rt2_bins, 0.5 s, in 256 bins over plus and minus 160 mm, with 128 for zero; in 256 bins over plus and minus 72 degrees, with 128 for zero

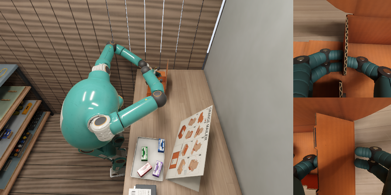R 453 163 89, 37 0 -93, -29 -95 -11, 41, tips 0 -30 129, 12 28 130, -12 28 131. L 541 350 15, 67 -23 -71, -32 -95 0, 0, tips 0 10 129, 12 -4 130, -12 -5 129. Base. Camera 203 -694 1030, 12 65 -75, 98 -20 -1

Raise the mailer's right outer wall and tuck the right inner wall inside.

0 107 76 148 124 134 125 163 128 128 128 128 128 128 128 131 128 128 128 128 128 128 128 254 128 128 128 128 128 128 128 128 128 128 128 128
